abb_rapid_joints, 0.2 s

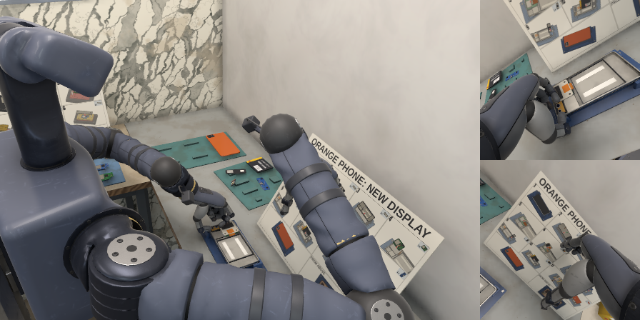R joints 81 50 -57 127 -115 103 -114, 476 -181 237, 0 0 -100, 100 0 0, 96, tips 15 -12 123, 21 106 124, 4 106 125, -13 107 122, -28 104 102. L joints 53 38 -76 135 28 -85 77, 399 40 29, -3 -15 -99, -97 24 -1, 11, tips 18 -28 106, 18 -65 107, 6 -43 71, -10 -41 63, -22 -39 57. Torso joints 643. Base. Camera -48 -591 749, 54 65 -54, 78 -63 2
T_ROB_R: MoveAbsJ [81.5,49.9,-56.9,127.0,-114.9,102.6,-114.0], vmax, fine, tool0;
T_ROB_R: g_MoveTo 96.0;
T_ROB_R: Set_thumb [14.9,-12.0,123.1];
T_ROB_R: Set_index [21.1,105.6,124.2];
T_ROB_R: Set_middle [3.9,106.3,125.3];
T_ROB_R: Set_ring [-12.6,106.7,121.6];
T_ROB_R: Set_little [-28.2,104.4,102.2];
T_ROB_L: MoveAbsJ [52.8,37.9,-76.3,134.8,27.6,-85.2,76.9], vmax, fine, tool0;
T_ROB_L: g_MoveTo 10.8;
T_ROB_L: Set_thumb [17.7,-28.2,106.2];
T_ROB_L: Set_index [17.6,-64.7,107.4];
T_ROB_L: Set_middle [6.3,-43.4,70.6];
T_ROB_L: Set_ring [-9.6,-41.0,62.5];
T_ROB_L: Set_little [-21.7,-39.2,56.8];
Set_torso [642.7];
Set_base [0.0,0.0,0.0];

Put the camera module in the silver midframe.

T_ROB_L: g_MoveTo 9.2;
T_ROB_L: Set_thumb [17.6,-29.0,105.6];
T_ROB_L: Set_index [17.8,-62.9,106.7];
T_ROB_L: Set_middle [6.2,-43.3,71.2];
T_ROB_L: Set_ring [-9.7,-41.1,62.4];
T_ROB_L: Set_little [-21.2,-39.2,57.5];
Set_base [0.1,0.0,0.0];
